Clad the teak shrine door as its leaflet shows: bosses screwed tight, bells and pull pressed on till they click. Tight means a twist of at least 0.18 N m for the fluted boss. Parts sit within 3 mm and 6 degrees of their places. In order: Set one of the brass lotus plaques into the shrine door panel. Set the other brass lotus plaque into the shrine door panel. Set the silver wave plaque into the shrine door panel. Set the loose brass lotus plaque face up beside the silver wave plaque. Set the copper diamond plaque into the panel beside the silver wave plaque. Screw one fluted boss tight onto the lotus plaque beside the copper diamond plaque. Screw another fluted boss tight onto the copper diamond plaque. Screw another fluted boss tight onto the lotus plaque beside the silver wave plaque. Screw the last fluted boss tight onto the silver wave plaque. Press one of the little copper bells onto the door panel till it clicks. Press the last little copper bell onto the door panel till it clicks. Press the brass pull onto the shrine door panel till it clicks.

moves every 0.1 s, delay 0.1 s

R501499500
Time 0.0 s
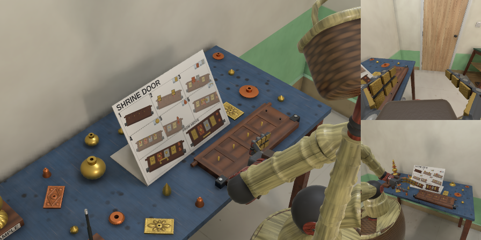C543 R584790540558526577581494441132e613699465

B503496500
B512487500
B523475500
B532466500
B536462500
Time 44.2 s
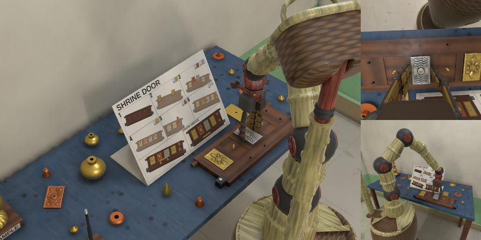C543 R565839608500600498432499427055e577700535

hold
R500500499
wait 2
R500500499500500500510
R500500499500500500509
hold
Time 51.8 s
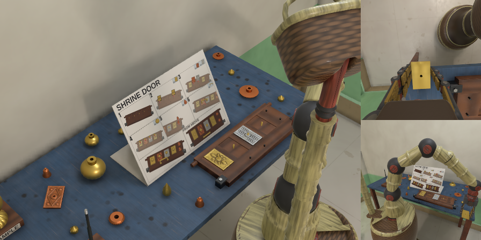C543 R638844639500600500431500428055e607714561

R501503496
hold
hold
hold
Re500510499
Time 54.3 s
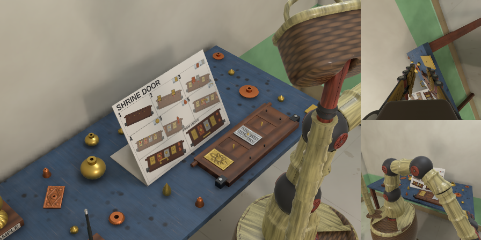C543 R650834627431529567500591459034e642736542

R505517493531496501500
R501521496526498501500
R498524498520499501500
R495518501511500500500
R495510501504500500500
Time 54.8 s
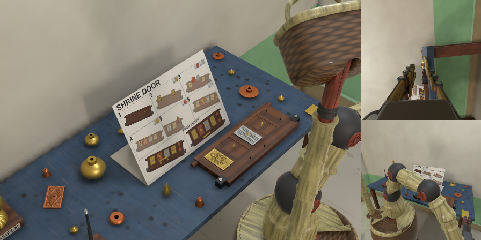C543 R652844625428501569499600499034e652756546

R497502501
R499501500
R500500500
hold
hold
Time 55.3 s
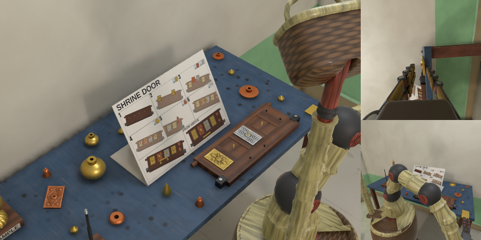C543 R651846626428500569499600500034e653760547

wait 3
R497499500
hold
hold
R499498500
hold
R498499501
R492502505
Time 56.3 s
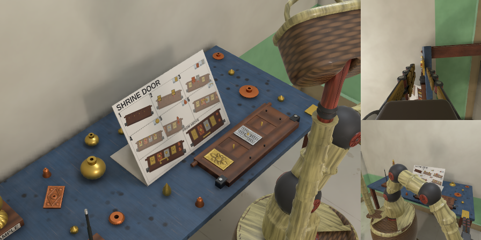C543 R651846626428500569499600500034e653760547

R486505510
R483505513
R484502513
R487500510
R490499507
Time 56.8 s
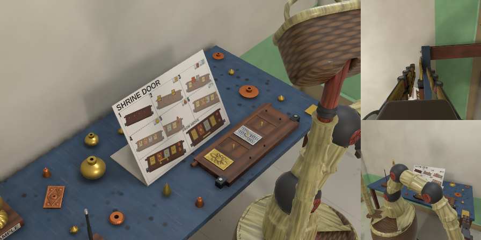C543 R644849632428500569499600500034e650761551

R494499504
R497499503
R498499501
hold
R499498499500500499466
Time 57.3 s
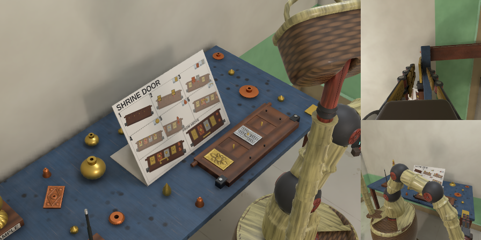C543 R642849634428500569499600500034e649761553

Re495507495
Re494508496
hold
hold
hold
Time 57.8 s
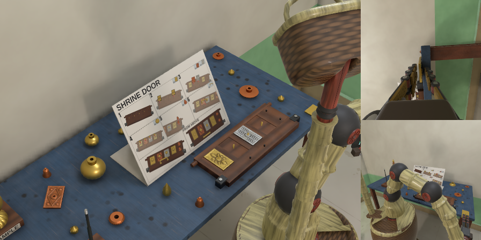C543 R642849634428500569500600500018e648762552

hold
hold
hold
hold
hold
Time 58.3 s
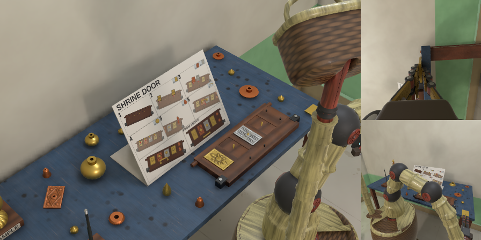C543 R642849634428500569500600500008e648762552

hold
R499488500499500501500
R499478500495500505500
R499474500484500516500
R499479499472499528500
R499485499465499535500
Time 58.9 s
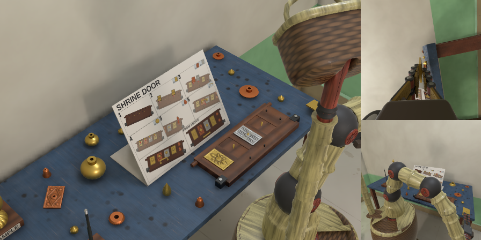C543 R642841634428500570485597484008e646756551

R499490500463499536500
R499494500463500536500
R499495500464500536500
R499496499464500536500
R499497499463500536500
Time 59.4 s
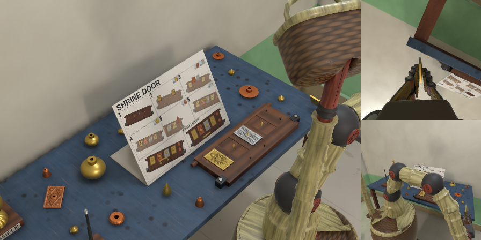C543 R642838634428500570436540434008e648750552

R499498499463500536500
R499499499463499536500
R499500500463499536500
R499500500463500536500e503501505
R499502500463500536500
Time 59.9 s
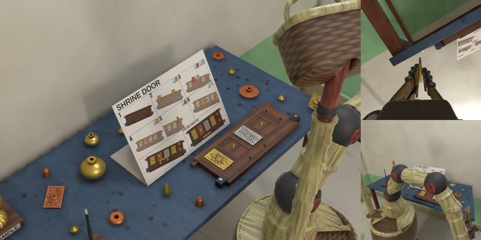C543 R642838634428500569440450438008e651748555

R499503499463500536500
R499507499464500535500
R499510499466500533500
R499514500474500525500
R499517500483500516500
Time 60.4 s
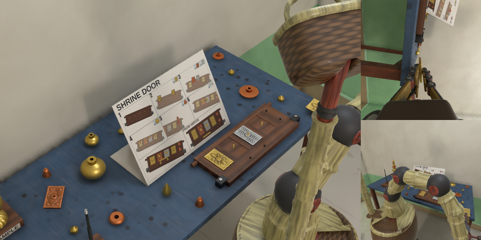C543 R642842634428500569490401489008e654749557

R498515499492500508500
R498511499
R499506500
R499503500
hold
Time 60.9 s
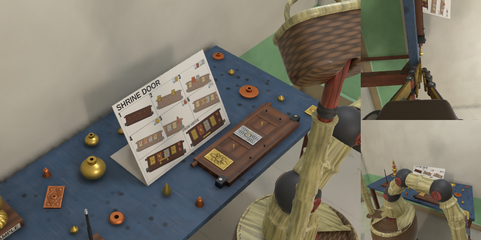C543 R642849634428499569500400499008e657755559

hold
R499500499499500500512
hold
hold
hold
hold
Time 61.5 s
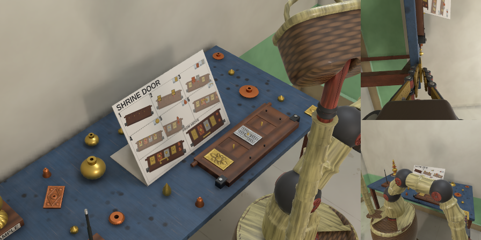C543 R642849634428499569500400500013e657756559

hold
R500498499
R506498493
R513496486500500499540
R517486482500500495540
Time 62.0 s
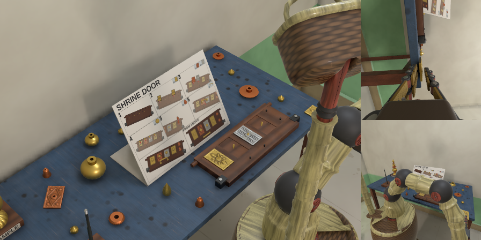C543 R644849632428500569500400500020e658756558

R516476484500500490540
R508472493500499481540
R498475501500497474540
R493478507501495470540
R491483508500493470536
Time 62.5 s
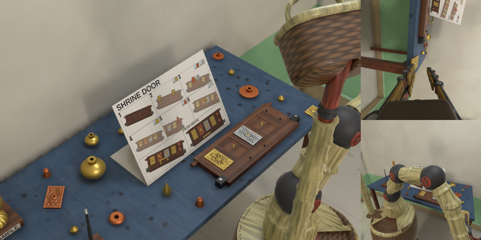C543 R648838627430521568470405499040e653739550

R491486508499492471500
R491488508499491471500
R491490508499489471500
R491491508498487472500
R491492508497486473500
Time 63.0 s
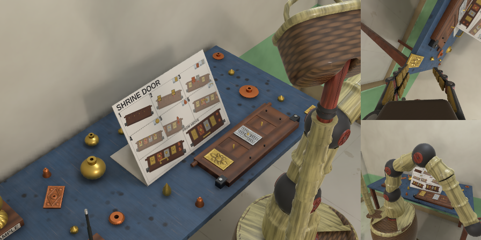C543 R644833632441557557427433491071e635719546

R491494507496485473500
R491495506496484474500
R491496507495483475500
R492497507494482476500
R492498507493481477500
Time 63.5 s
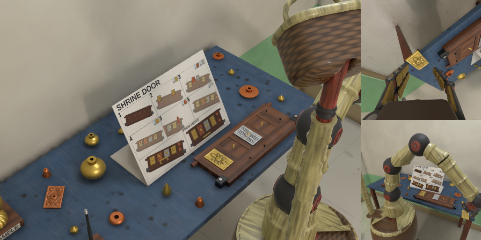C543 R640831636461584537409471470071e619708546

R492498506492481479500
R492499505490480480500
R493500505489479481500
R494501505489480482500
R495502503490483486500
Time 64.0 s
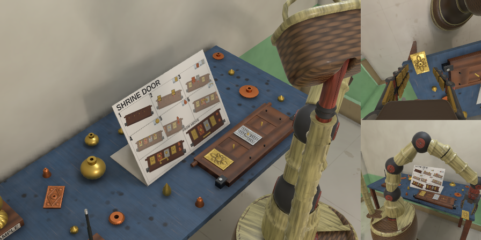C543 R636831640490599510421498438071e607706554

R496501502492487490500
R498501500495492494500
R499501499497496497500
R499500498499498499500
hold
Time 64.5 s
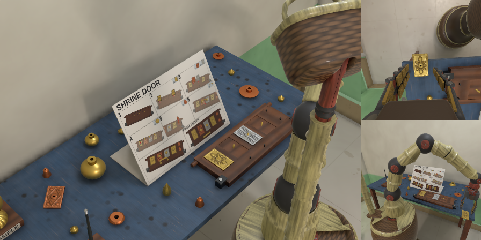C543 R635832641500600500430500428071e604708559

hold
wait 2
R501498499
R502498498
hold
hold
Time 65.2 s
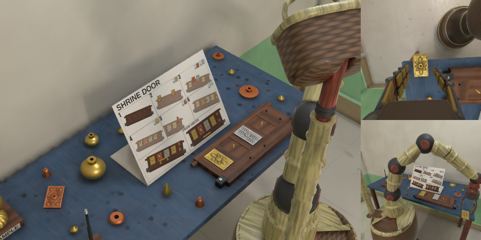C543 R635832641500600500431500428071e604708559

hold
R501510498500499500500
R501520498
R501525498
R501521499500500500477
R500514499
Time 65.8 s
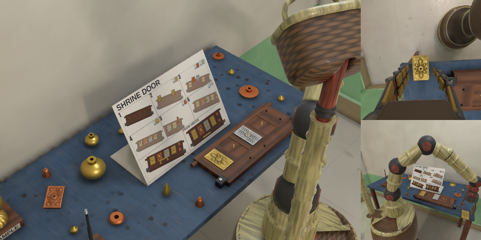C543 R635839641500600500431500427071e606711562

R500506499
R500501498
hold
hold
hold
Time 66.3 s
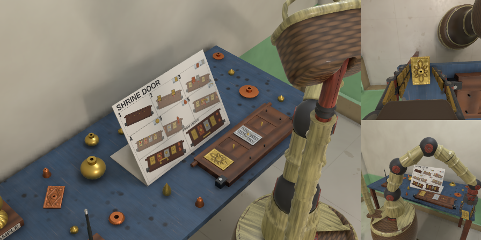C543 R635844641500600500431500427065e606713563

hold
hold
hold
hold
R500488499500500500490
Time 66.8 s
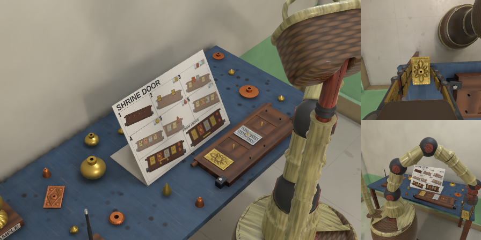C543 R635844641500600500431500427055e606713563

R499476499
R492462497
R483457493
R469463489
R458475485500500500500
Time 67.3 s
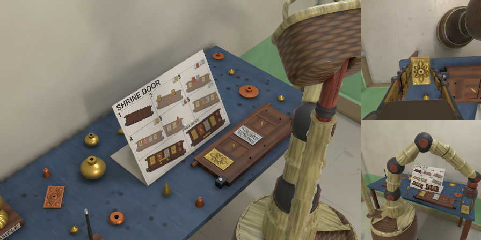C543 R631829639500600500431501427055e603706557

R451485483
R449491482
R449496482
R449498482
R450499482
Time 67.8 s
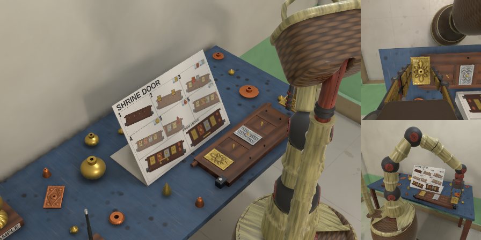C543 R604824631501600501431501427055e591699545

R451500482
R457502484
R464504486
R473508490500500501500
R482511493
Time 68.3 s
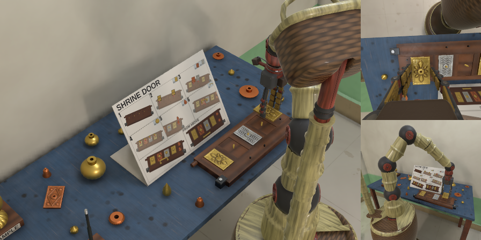C543 R582826623501600501431501427055e583697539

R491511496
R497509498
R500506498
R501503498
R501500499
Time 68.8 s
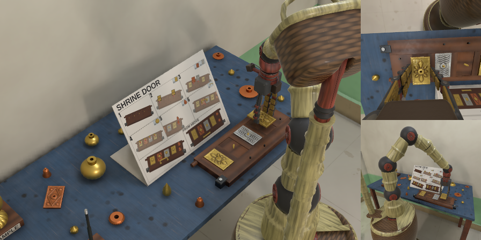C543 R578831622500600500432500427055e581698541

hold
R500499499
R500499499
hold
hold
R502501498499500500500
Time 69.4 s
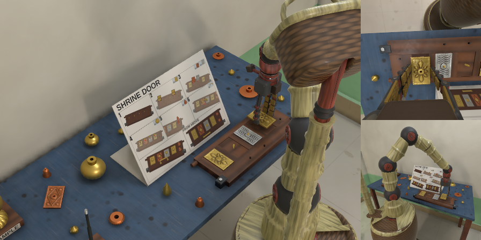C543 R578832622500600501432500427055e581698541

R503504498498500500500
R502505498498500501500
R501504499498499501500
R501506498497499501500
R501508497
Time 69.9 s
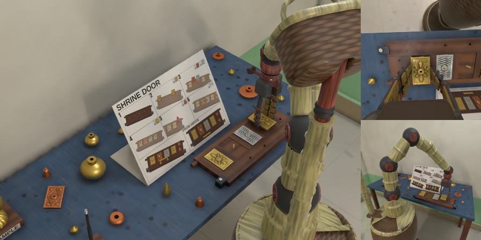C543 R579835622499600496432496427055e582700545

R501507498
R500505498
R500502499
R500501500
R500499502
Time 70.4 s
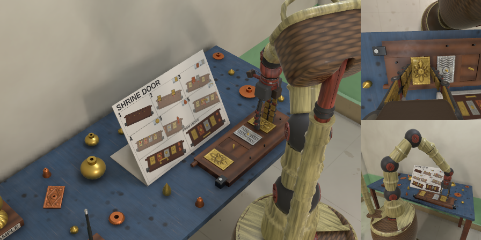C543 R579838622499600496432496427055e582701547

R500499502
R500499501502500499500
R500500500505500499500
R500501499505500499500
R500500498
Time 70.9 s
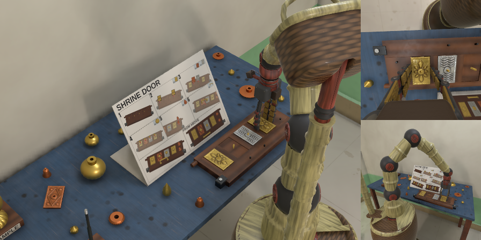C543 R579839622500600499432499427055e582701546

R500500498501500500500
hold
hold
R501500498500500500510
R501500498500500500509
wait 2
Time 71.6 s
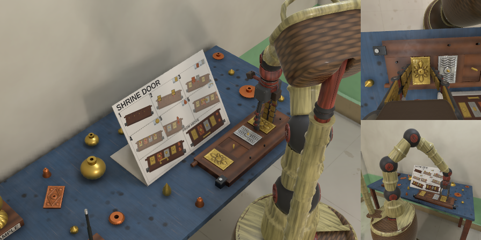C543 R579839622500600500432500427055e582701545

hold
R500499499
R499498498500500500508
R496490496501498500500
R491481493501495500500
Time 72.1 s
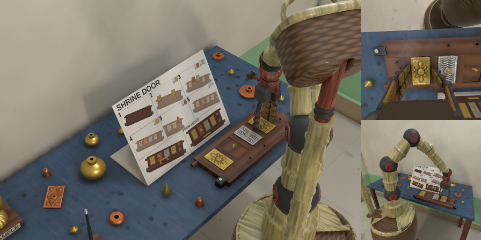C543 R579839622500600500432500427064e582701545

R478475483502490500500
R466476473503485500500
R459478468506482501500
R457480467509482502500
R457481467512482503500
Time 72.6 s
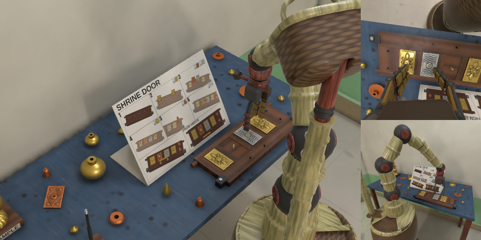C543 R564828611499600508451507413072e579693524

R456482467513482504500
R456483466514482505500
R455484466515482506500
R456484466514482507500
R456485466513482508500
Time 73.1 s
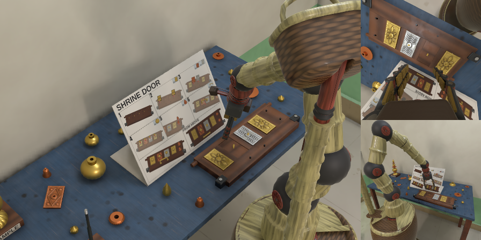C543 R542821595489595529477526406072e583691501

R455486466511482508500
R455488464508481507500
R455489464505481505500
R455490464503481504500
R454491463502482502500
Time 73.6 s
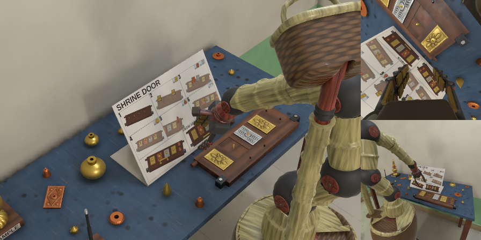C543 R519814577468586539504543410072e595693488

R454492462501482501500
R454494463500481501500
R453495464500481501500
R452497466501482501500
R450498467501482500500
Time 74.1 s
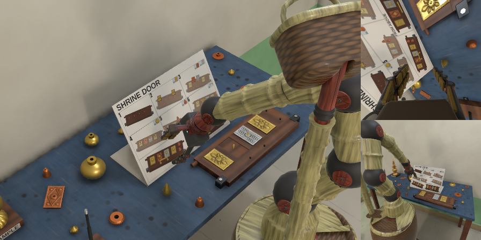C543 R493811557455585529535546418072e594692495

R450501469501482499500
R449503472501482497500
R448504476501482494500
R446505479501482492500
R445507484500483489500
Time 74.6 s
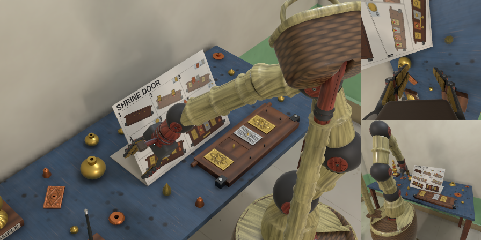C543 R469812545454587518559546433072e579691503

R446508488500483487500e433514517
R445509492499482485500e429519516
R447510494499482484500
R448510497499483485500
R451511499499483486500
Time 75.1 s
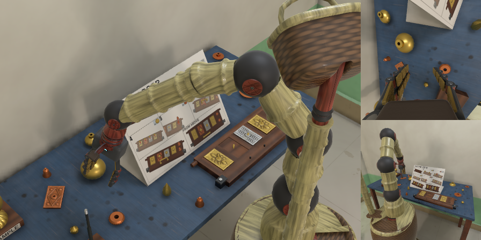C543 R439817539474596507586526456072e544698511

R452511501499483488500
R452511502499483490500
R455513503499484492500
R459513504499486495500
R467511504499488497500
